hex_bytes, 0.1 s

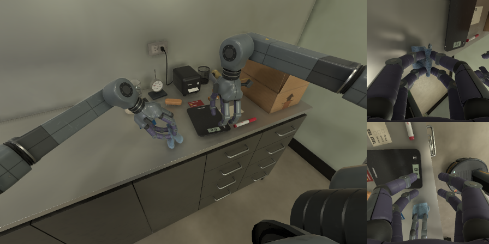R 159 450 528, 0 100 0, 27 0 -96, 48, tips 22 -34 175, 22 33 176, -22 34 176, -22 -34 176. L -58 517 511, 56 81 14, 79 -58 18, 5, tips 22 11 177, 22 -13 175, -22 -10 176, -22 14 177. Camera 594, 0 67 74, 100 0 0

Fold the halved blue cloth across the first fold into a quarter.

800800800800800800B008008008008008008008008008008008008007FA8188067228027FBFFF800800800800800800800800800800800800
